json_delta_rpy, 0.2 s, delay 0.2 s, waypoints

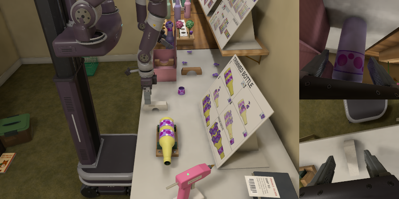R 283 -194 77, 0 -1 -100, 0 100 -1, 70. L 405 403 92, 79 -1 -61, 0 100 0, 94. Base. Camera 370 -1209 777, -6 82 -57, 100 4 -5

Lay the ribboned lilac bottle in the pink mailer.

{"right": {"position": {"x": 0.4, "y": -0.1, "z": 0.3}, "rotation": {"roll": 0.4, "pitch": 0.3, "yaw": -0.1}}, "left": {"position": {"x": -0.6, "y": 0.6, "z": -0.1}, "rotation": {"roll": 0.4, "pitch": 0.3, "yaw": 0.0}, "grip": 0.54}, "base": {"forward": 0.4, "left": 0.7, "turn_left": 0.0}}
